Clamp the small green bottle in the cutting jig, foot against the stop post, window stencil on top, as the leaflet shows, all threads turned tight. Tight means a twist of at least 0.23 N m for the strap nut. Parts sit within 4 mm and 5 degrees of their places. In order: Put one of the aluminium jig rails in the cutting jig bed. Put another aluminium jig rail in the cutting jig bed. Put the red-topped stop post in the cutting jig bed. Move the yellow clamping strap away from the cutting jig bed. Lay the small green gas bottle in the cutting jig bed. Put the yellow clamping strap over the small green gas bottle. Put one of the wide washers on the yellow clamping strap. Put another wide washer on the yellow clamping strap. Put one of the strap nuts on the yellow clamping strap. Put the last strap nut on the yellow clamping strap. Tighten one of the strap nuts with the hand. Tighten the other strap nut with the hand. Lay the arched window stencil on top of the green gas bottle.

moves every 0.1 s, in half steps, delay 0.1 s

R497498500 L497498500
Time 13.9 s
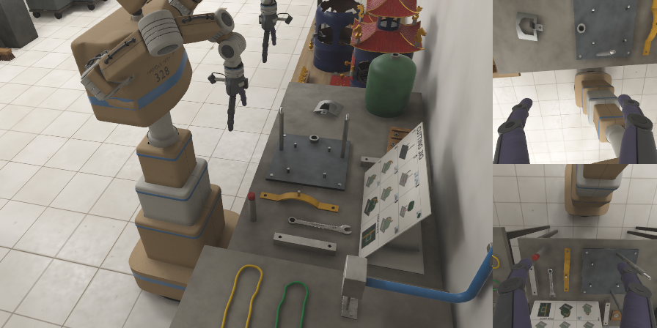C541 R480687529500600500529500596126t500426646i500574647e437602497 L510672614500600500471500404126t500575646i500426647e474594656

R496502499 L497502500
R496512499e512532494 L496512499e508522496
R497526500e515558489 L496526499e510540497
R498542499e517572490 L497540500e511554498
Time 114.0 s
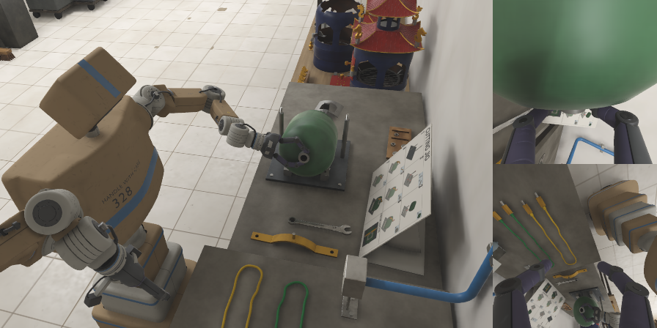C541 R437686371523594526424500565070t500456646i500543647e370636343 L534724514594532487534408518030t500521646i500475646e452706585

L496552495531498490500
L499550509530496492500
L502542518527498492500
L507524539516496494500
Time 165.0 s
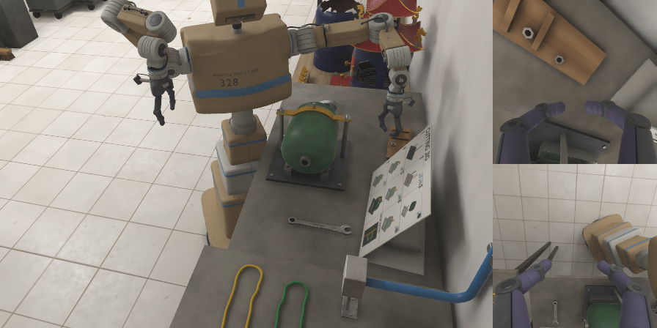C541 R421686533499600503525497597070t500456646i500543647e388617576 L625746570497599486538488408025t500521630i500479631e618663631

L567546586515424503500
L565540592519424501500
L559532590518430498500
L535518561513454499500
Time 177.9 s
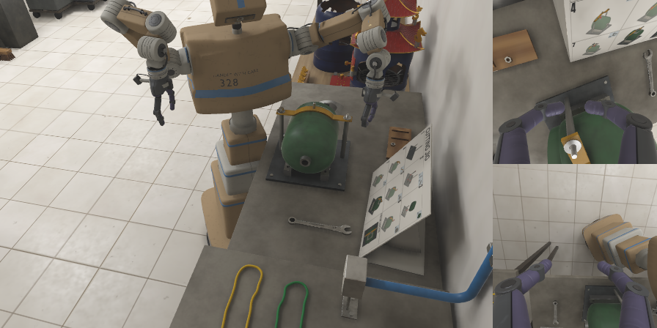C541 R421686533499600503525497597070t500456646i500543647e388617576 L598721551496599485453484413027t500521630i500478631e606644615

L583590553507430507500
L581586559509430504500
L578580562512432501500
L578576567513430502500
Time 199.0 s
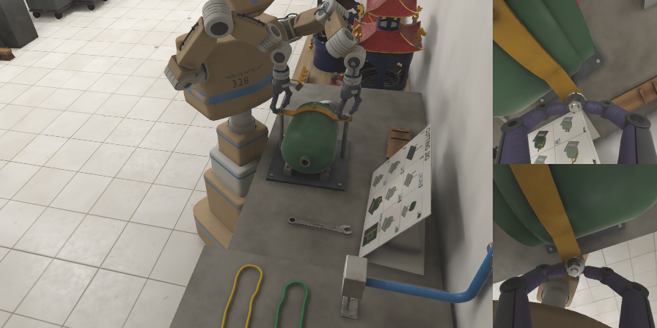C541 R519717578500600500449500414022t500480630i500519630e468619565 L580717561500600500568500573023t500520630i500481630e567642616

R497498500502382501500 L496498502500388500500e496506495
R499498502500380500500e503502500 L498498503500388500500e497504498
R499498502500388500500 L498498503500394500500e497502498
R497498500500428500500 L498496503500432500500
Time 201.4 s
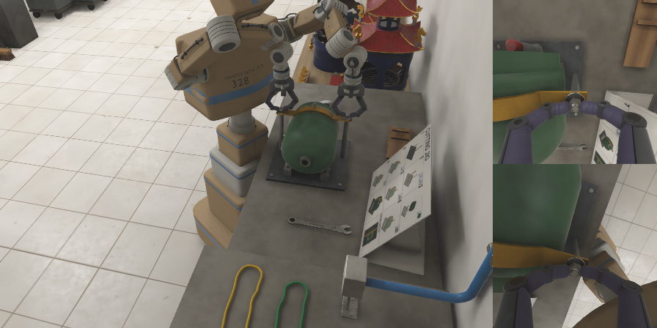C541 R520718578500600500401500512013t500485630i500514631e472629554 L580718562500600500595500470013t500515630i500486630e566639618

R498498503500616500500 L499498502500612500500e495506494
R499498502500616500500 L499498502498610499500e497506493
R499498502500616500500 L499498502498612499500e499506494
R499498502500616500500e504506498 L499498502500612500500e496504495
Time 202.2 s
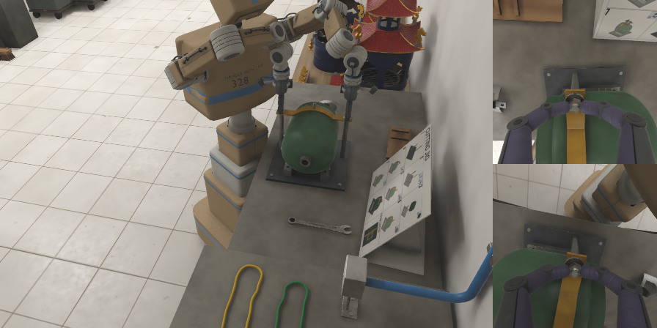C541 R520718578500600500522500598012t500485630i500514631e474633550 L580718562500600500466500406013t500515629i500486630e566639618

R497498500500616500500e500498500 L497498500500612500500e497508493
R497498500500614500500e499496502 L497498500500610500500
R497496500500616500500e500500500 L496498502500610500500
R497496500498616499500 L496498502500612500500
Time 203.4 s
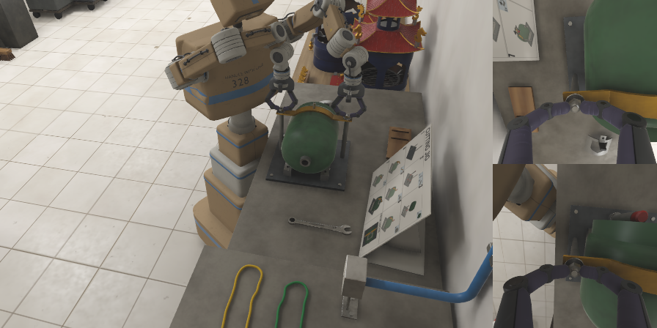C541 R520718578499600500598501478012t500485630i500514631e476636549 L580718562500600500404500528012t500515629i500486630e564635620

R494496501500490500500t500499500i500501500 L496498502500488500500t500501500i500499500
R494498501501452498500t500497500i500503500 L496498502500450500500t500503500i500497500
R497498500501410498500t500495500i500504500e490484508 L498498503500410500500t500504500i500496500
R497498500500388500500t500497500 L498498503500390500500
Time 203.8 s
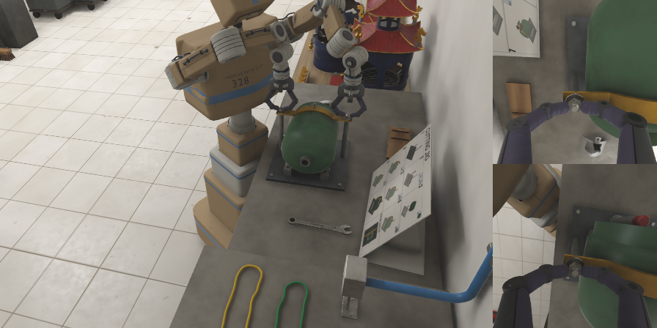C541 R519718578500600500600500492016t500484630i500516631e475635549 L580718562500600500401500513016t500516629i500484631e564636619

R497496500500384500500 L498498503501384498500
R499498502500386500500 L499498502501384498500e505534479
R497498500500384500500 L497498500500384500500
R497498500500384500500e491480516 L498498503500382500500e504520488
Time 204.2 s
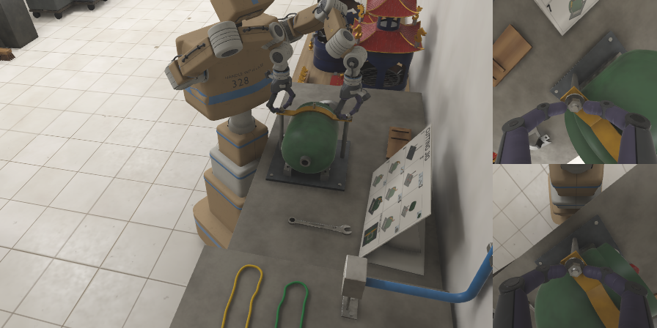C541 R519718578500600500575500567022t500481630i500519631e473631551 L580718562500600500422500437021t500519629i500481631e566640617

R498498503500384500500i500500499 L498498503501384498500e496508495
R498496503500384500500 L497498505501384498500t500501501
R496498502500384500500 L495498504500384500500e498506496
R497498500500386500500 L496498502500386500500e498502499
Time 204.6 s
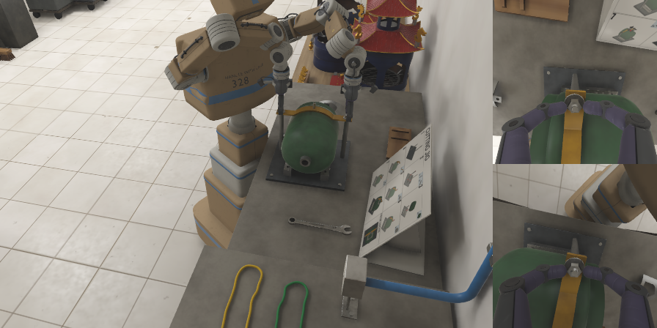C541 R519718578500600500500500600022t500481630i500519631e471627555 L580718562500600500496500400022t500519630i500481631e567643616

R497498500500386500500 L498496503500386500500e497500498
R499496502500386500500 L498498503500384500500e498504496
R499498502500384500500 L498498503500382500500e498504496
R499498502500386500500 L498498503500386500500e496504495
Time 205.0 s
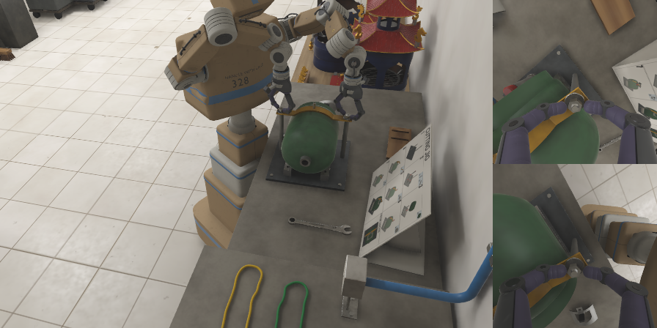C541 R519718578500600500426500567022t500481630i500519630e470624559 L580718562500600500571500430022t500520630i500481631e567642617

R497498500500386500500 L498498503500386500500e496504495
R497496500500384500500 L498498503500382500500e496504495
R497496500500384500500 L496498502500382500500e496504495
R497498500500384500500e499496509 L496498502500384500500e496504495
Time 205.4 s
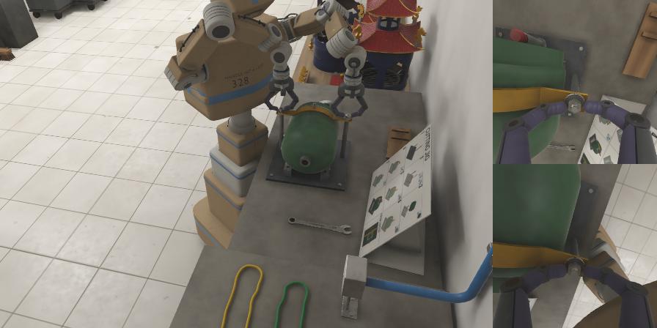C541 R519718578500600500400500492022t500481630i500519630e468621563 L580718562500600500600500505022t500520630i500481631e567642617

R497498500502384501500 L498498503500384500500e496504495
R499498502502386501500e502502497 L499498502500384500500e496504495
R497498500500386500500e504504491 L498498503500386500500e496504495
R497498500501384498500 L496498502500384500500e496504495
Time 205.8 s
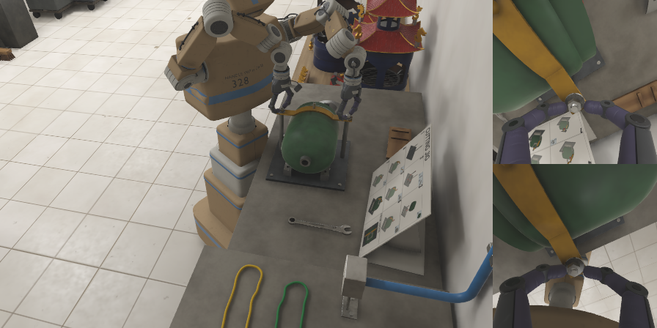C541 R519718578499600500439500421022t500481630i500519630e468620566 L580718562500600500564500577022t500520630i500481631e567642617

R496498502500386500500e501500498 L496498502500384500500e498504496
R498498503500384500500 L498496503500384500500e498504496
R499498502500390500500e505506493 L498498503500390500500e498502496
R499498502500430500500 L498498503500428500500
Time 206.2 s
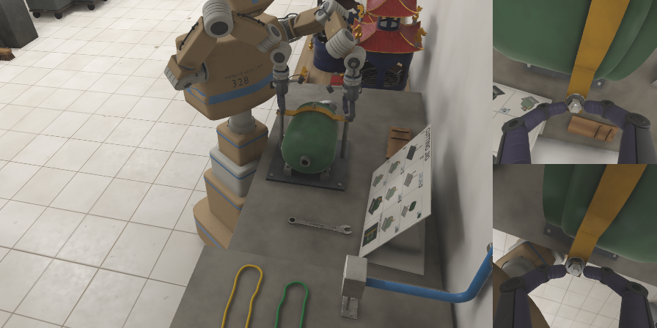C541 R519718578500600500517500401022t500481630i500519630e468619565 L580718562500600500486500599022t500520630i500481631e567642616

R497498500500472500500
hold
hold
R499496502500502500500t500505500i500495500 Lt500494500i500505500
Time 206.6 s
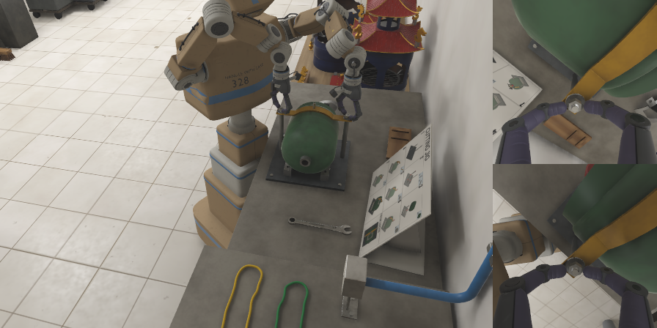C541 R519718578500600500547500412022t500481630i500519630e468620565 L580718562500600500456500590022t500520630i500481631e567642616

R499496502500506500500 L498498503500504500500
R499498502500518500500t500504500i500495500 L496498502500516500500i500505500
R499498502500536500500t500498500i500499500 L496498502498536499500t500501500i500501500
R499498502500570500500t500501499i500496498 L498498503498572499500t500499498i500505497
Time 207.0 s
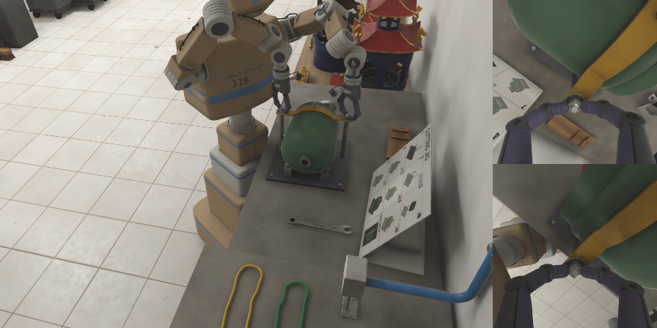C541 R519718578500600500539500408014t500485630i500515631e468620564 L580718562500600500463500593014t500516631i500485631e567642616

R497498500500602500500t500504497i500491495 L498498503500602500500t500496496i500509494
R497498500498620499500t500507496i500488493 L498498503500620500500t500493496i500512493e494496498
R496498502498624499500i500489494 L496496502500624500500t500494497
R498498503498622499500t500507496i500489494 L498496503500622500500t500493497i500512494e498504496
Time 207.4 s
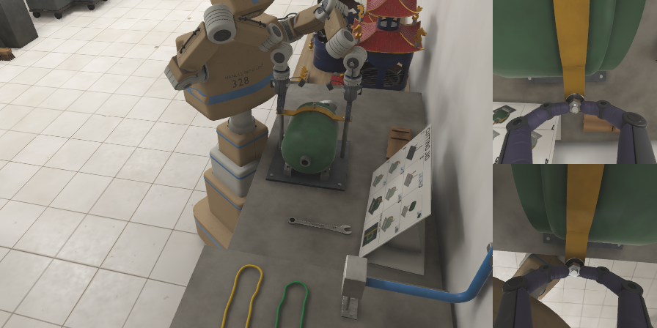C541 R520718578500600500468500405013t500484629i500514630e469622560 L580718561500600500535500594013t500515629i500486630e567640618

R498498503500622500500 L498496503500622500500e497508493
R499498502500622500500t500507497 L498496503500622500500e498506496
R499498502500624500500 L498498503498624499500e498504496
R499498502498622499500 L498498503498624499500e498502496
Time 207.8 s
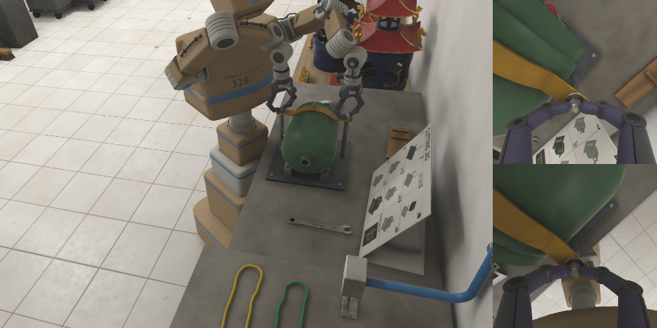C541 R519718578500600500407500464013t500485629i500514630e471626556 L580718562500600500594500533012t500515629i500486630e567639618

R497498500498624499500 L498498503500624500500e496504495
R497498500500624500500 L498498503501624498500e495504494
R497498500500622500500 L498498503500622500500e496504495
R497498500500624500500 L498498503500624500500e498506496
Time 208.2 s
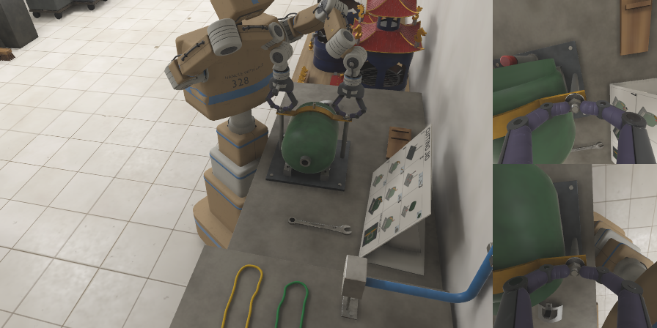C541 R519718578500600500413500550013t500485630i500514630e473630552 L580718562500600500585500448012t500515629i500486630e566639618

R497498500500620500500 L498496503500622500500e498504496
R497498500500622500500e506508495 L498498503500624500500e498504496
R497498500500624500500e503504500 L498498503500626500500e498504496
R497500500500624500500e500500503 L498498503498624499500e501506496
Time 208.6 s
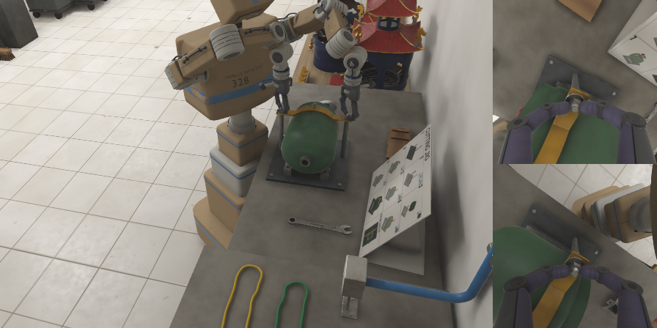C541 R520718578500600500482500598012t500485630i500514630e474633550 L580718562500600500514501401012t500515630i500486630e566639618

R497498500500624500500 L497498500500624500500
R497498500500622500500e502500501 L496498502500622500500e496504495
R497500500500622500500 L496496502500622500500e499506494
R497500500500622500500e499498502 L496498502500622500500e501506496
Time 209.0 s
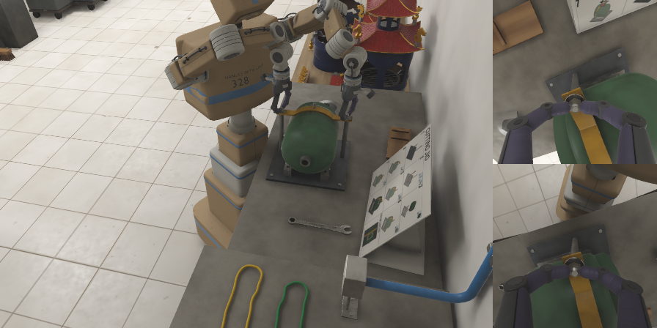C541 R520718578500600500566500575012t500485630i500514630e474633550 L580718562500600500431500427012t500515630i500486630e566639618

R497498500500620500500 L497498500500622500500
R496498502498624499500e503510495 L496496502500626500500
R496498502500614500500e503508495 L496496502500614500500
R496498502500574500500 L496496502500574500500
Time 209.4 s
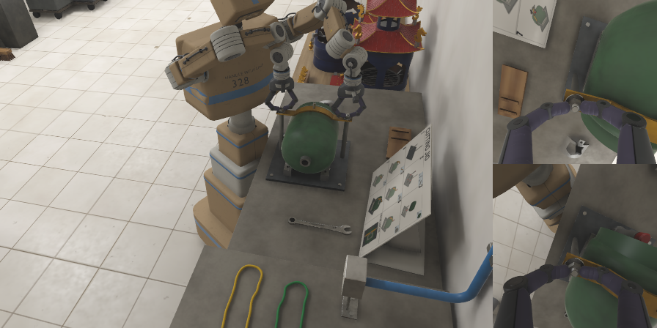C541 R520718578500600500600500498012t500485630i500514630e475634550 L580718562500600500400500506012t500515630i500486630e565637619

R496498502500528500500 L496496502500528500500
hold
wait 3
Rt500503498i500494497 Lt500497499i500507497
R494498501500488500500t500499500i500499500 L496498502500490500500t500501500i500501500
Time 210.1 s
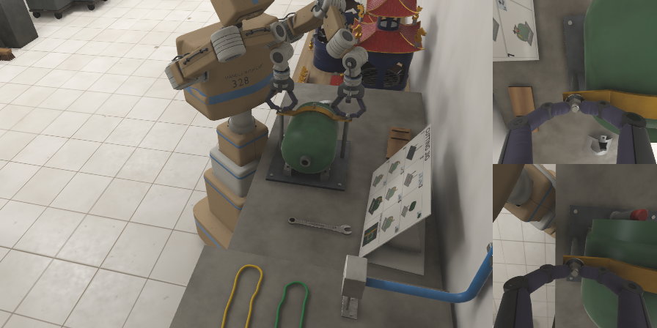C541 R520718578499600500597500476012t500485630i500514630e475635550 L580718562500600501404500528012t500515630i500486630e564636619

R494498501500450500500t500498500i500502500 L496498502500450500500t500502500i500498500
R496498499500412500500t500495500i500504500e493486507 L496498502500410500500t500504500i500496500
R497498500501390498500t500496500 L498498503500390500500t500504500
R497498500501386498500 L498498503498386499500t500502500
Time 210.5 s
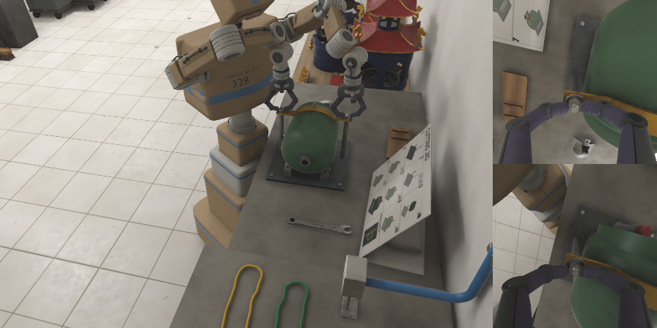C541 R519718578499600500600501510018t500483630i500517631e474633550 L580718562500600500400500495017t500517630i500483631e565637619

R499498502500386500500e492482514 L498498503500384500500
R499498502500384500500 L498498503500384500500i500499500
R499498502500384500500 L498498503501386498500
R497498500500386500500 L498498503501386498500e495514489
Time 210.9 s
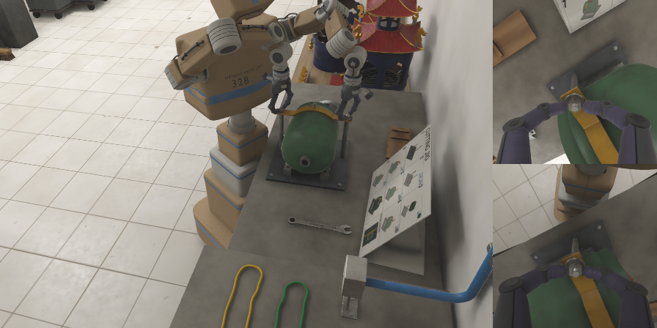C541 R519718578500600500561500580022t500480630i500519630e472629553 L580718562499600500436499423021t500519630i500482631e568641617

R497498500500384500500 L496498502500384500500e495506494
R496498502500388500500e492482519 L498498503500386500500e495502497
R496498502500388500500 L498498503500386500500e496502495
R497498500500384500500i500501500 L498498503500384500500e496504495
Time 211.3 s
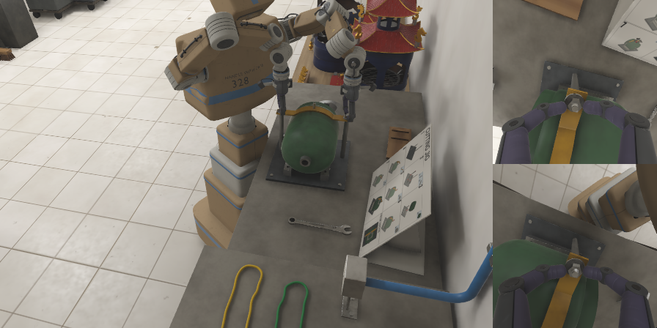C541 R519718578500600500483500599022t500480630i500519630e471626556 L580718562500600500513500401022t500519630i500481631e567642617

R499498502500386500500 L498498503500386500500e498504496
R499496502500386500500 L498498503500386500500e498504496
R499496502500384500500 L496496502500384500500e497502498
R497498500500384500500 L496498502500382500500e496504495
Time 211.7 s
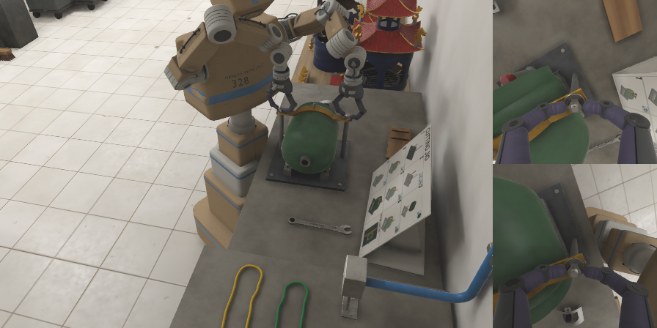C541 R519718578500600500416500554023t500480630i500519630e469622561 L580718562500600500582500443022t500519630i500481631e568642617

R497498500501388498500 L498498503500386500500e496504495
R497498500501384498500e498494510 L498498503500384500500e498504496
R497498500500386500500 L498498503500386500500e498504496
R499496502500386500500e504502498 L498496503500386500500e496504495
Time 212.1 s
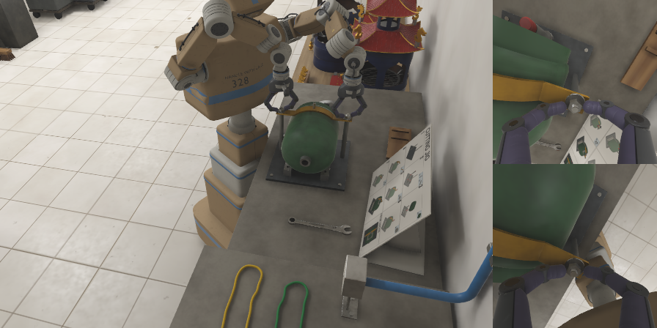C541 R519718578500600500404500474023t500480630i500519630e468620565 L580718562500600500597500523022t500519630i500481631e568642617

R497498500500388500500 L498498503500386500500e496504495
R497498500500386500500e503506492 L497498500500386500500e495504497
R497498500500384500500 L496498502500384500500e495502497
R499498502500384500500e502504497 L498498503500384500500
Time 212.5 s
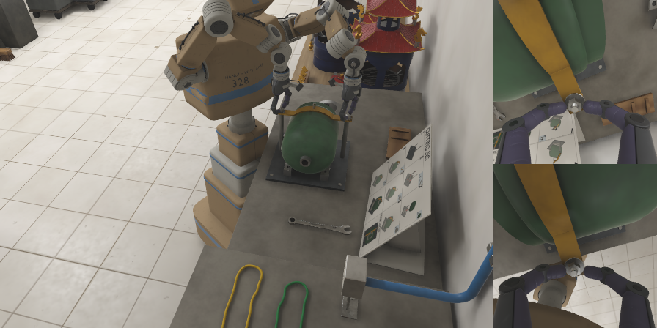C541 R519718578500600500453500412023t500480630i500519630e468620565 L580718562500600500549500587022t500519630i500481631e567642617

R499498502500386500500e503504495 L498498503500384500500e499508494
R499498502500394500500 L498498503500392500500e497502498
R497498500500430500500e501500498 L498496503500428500500
R496498502500472500500
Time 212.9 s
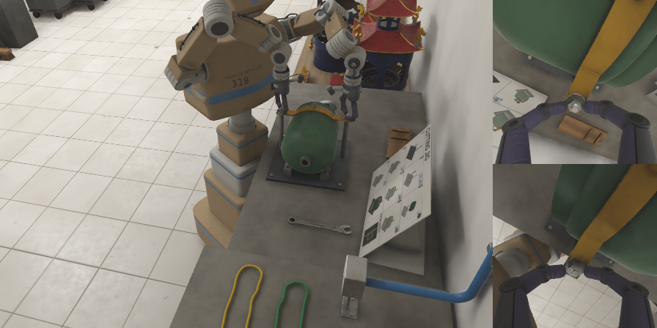C541 R520718578500600500531500405023t500480630i500519630e468620565 L580718562500600500471500596022t500519630i500481631e567642616

L496498502
hold
Rt500505500i500495500 Lt500495500i500506499
hold
